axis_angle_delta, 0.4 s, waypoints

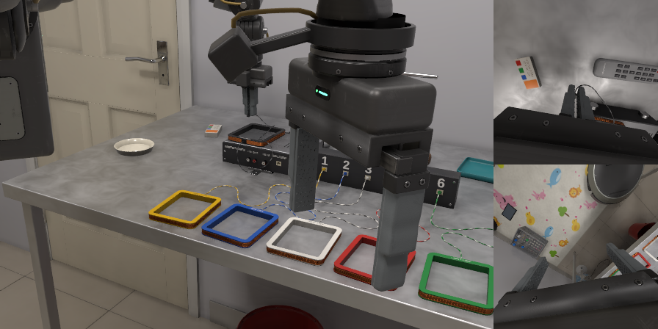R 339 -484 258, -1 0 -100, -1 100 0, 110. L 637 436 81, 6 4 -100, 63 -78 0, 6. Base. Camera 148 -772 444, 34 86 -37, 93 -37 1

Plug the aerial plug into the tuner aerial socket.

right position: 0.0 0.0 0.0
left position: -2.5 -2.4 3.9; rotation: -0.01 0.04 -1.00 21.8; gripper: 0.0
base: 0.0 0.0 0.0
